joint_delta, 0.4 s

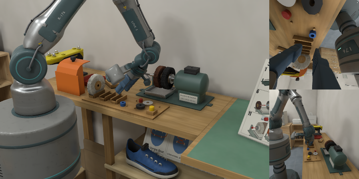R joints 31 35 119 33 61 -148, 401 -84 81, -14 63 -77, -99 -8 11, 37. Torso joints 161. Base. Camera -480 -954 569, 70 62 -37, 65 -76 -3

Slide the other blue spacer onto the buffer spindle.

R503537500505477464500 B500500500
